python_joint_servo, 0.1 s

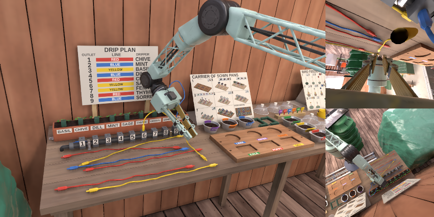R joints 68 74 62 -2 99 3, 288 -670 88, -33 75 -57, -93 -36 6, 24. Torso joints 266. Base. Camera 774 166 602, -35 -85 -38, -93 36 6
arm.servo_j([1.189, 1.288, 1.091, -0.031, 1.720, 0.053])
arm.gripper.move(0.024)
torso.move(0.266)
base.move(0.000, 0.000, 0.000)

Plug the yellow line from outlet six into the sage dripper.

arm.servo_j([1.219, 1.324, 1.077, 0.009, 1.737, 0.009])
